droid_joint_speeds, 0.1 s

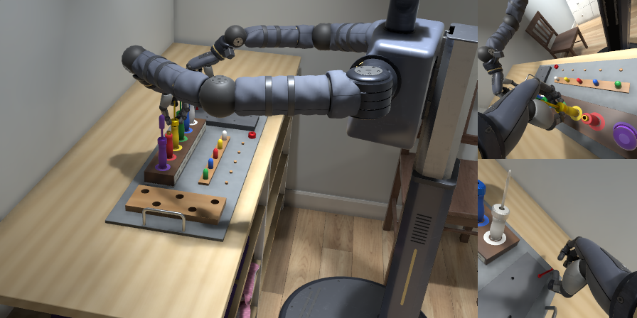R joints 70 37 -72 80 -119 50 -162, 689 -156 101, 11 5 -99, 89 44 12, 13, tips 18 27 106, 17 67 108, 6 43 74, -10 40 66, -22 39 60. L joints 85 26 -84 51 121 -93 -97, 601 154 141, 2 -3 -100, 53 85 -1, 16, tips 15 -31 124, 24 -63 125, 6 -62 125, -10 -43 56, -22 -42 51. Torso joints 682. Base. Camera -101 1437 854, 31 -81 -50, -92 -39 5

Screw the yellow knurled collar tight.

[0.00, -0.01, 0.00, -0.03, 0.02, -0.01, -0.03, 0.87, 0.000, 0.000, 0.000, 0.000, 0.000, 0.000, 0.000, 0.000, 0.000, 0.000, 0.000, 0.000, 0.000, 0.000, 0.000, 0.00, -0.01, 0.00, -0.01, -0.01, 0.00, -0.05, 0.99, -0.001, 0.015, 0.008, 0.000, 0.000, 0.000, 0.000, 0.000, 0.000, 0.000, 0.000, 0.000, 0.000, 0.000, 0.000, 0.000, 0.000, 0.000, 0.00]
